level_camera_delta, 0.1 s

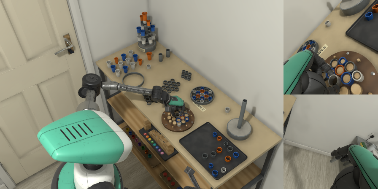R 188 1133 508, 0 100 0, 97 0 23, 96, tips 15 -12 123, 21 106 124, 4 106 125, -13 107 122, -28 104 102. L 93 1351 1158, 3 100 0, -94 3 -33, 12, tips 15 -27 124, 15 -64 125, 6 -45 64, -10 -42 58, -22 -42 52. Base. Camera 1395, -6 71 70, 100 8 0

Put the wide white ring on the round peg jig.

R500500500 L500501500500500500498t499500500i500501500m500500500r500500500l500500500 B500500500
